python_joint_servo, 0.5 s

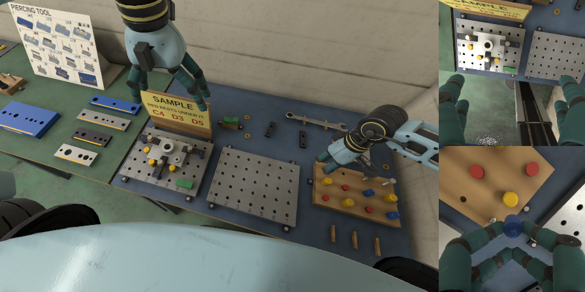R joints 68 73 -88 116 -104 75 104, 399 -306 97, 0 1 -100, -51 86 1, 15, tips 19 -15 130, 19 17 131, -19 5 127, -19 -5 127. L joints 115 48 -87 119 116 -101 164, 362 142 376, 0 0 -100, 0 -100 0, 112, tips 19 66 131, 19 -66 131, -19 -66 131, -19 66 131. Torso joints 812. Base. Camera 118 9 634, 48 7 -87, 15 -99 0
right.servo_j([1.183, 1.280, -1.534, 2.020, -1.816, 1.316, 1.807])
right.gripper.move(0.015)
right.move_thumb(0.019, -0.015, 0.130)
right.move_index(0.019, 0.017, 0.131)
right.move_middle(-0.019, 0.005, 0.127)
right.move_ring(-0.019, -0.005, 0.127)
left.servo_j([2.012, 0.839, -1.512, 2.081, 2.024, -1.755, 2.865])
left.gripper.move(0.112)
left.move_thumb(0.019, 0.066, 0.131)
left.move_index(0.019, -0.066, 0.131)
left.move_middle(-0.019, -0.066, 0.131)
left.move_ring(-0.019, 0.066, 0.131)
torso.move(0.812)
base.move(0.000, 0.000, 0.000)

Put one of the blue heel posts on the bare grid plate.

right.servo_j([1.139, 1.040, -1.590, 2.132, -1.951, 1.358, 1.727])
right.gripper.move(0.001)
right.move_thumb(0.019, 0.003, 0.122)
right.move_index(0.019, -0.011, 0.117)
right.move_middle(-0.019, -0.010, 0.118)
right.move_ring(-0.019, 0.011, 0.118)
left.servo_j([2.013, 0.839, -1.512, 2.082, 2.024, -1.754, 2.867])
